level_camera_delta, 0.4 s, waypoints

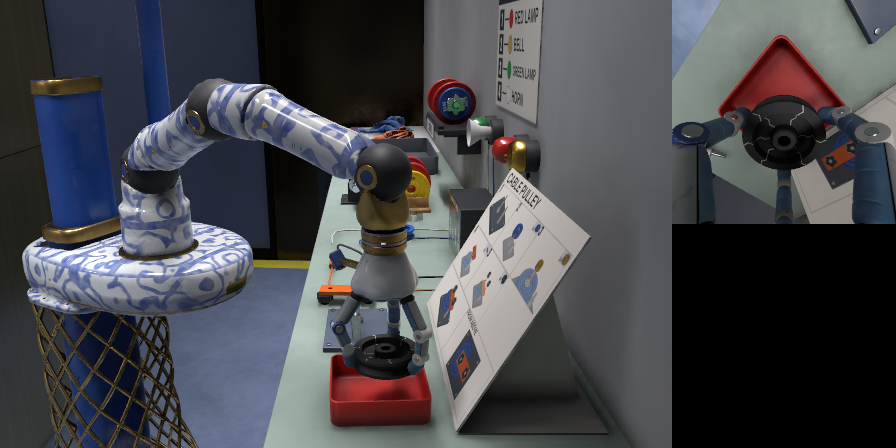R 55 415 806, 0 100 0, 97 0 24, 83, tips 0 -49 146, 43 25 146, -43 25 146. Base. Camera 1345, -1 27 96, 100 3 0

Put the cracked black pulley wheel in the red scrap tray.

R498522500500499500485t500517497i477487495m522487495 B500500500
